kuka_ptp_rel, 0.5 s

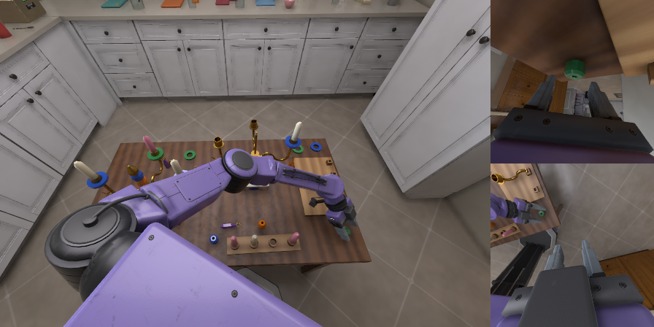R joints 101 60 101 87 -28 -145 63, 522 -359 407, 0 0 -100, 39 -92 0, 35. L joints 70 -7 70 48 -35 -47 -62, 474 -202 47, -16 -66 -73, 97 -23 0, 60. Torso joints 760. Base. Head 29 54. Camera 114 34 746, 51 28 -81, 48 -88 0

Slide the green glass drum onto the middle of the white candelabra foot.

L: PTP_REL {A1 -2.81, A2 -2.06, A3 0.43, A4 -5.10, A5 0.88, A6 -1.11, A7 -3.00}
